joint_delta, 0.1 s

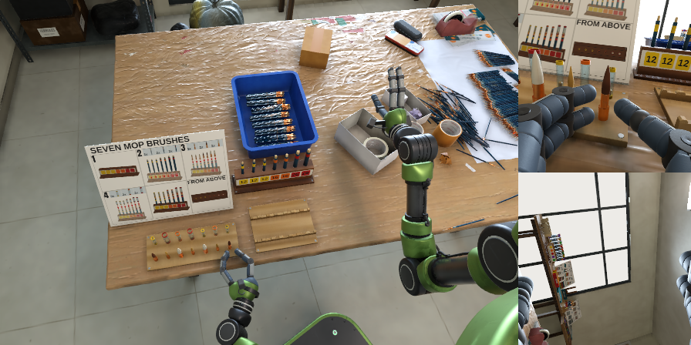R joints 25 5 131 0 -70 0, 598 -462 1160, 88 -41 26, -23 11 97, 126, tips 0 -75 146, 12 74 147, -12 74 147. L joints 8 -15 85 100 -65 -22, 525 127 802, 96 -27 0, -27 -96 0, 16, tips 0 17 146, 12 -16 147, -12 -16 147. Torso joints 583. Base. Camera 195 296 1912, 41 -32 -85, -57 -82 3

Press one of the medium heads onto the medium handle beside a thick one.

R500500500500501500500t500500500i500500500m500500500 L488522471508510491501t500501500i500500500m500500500 B500500500
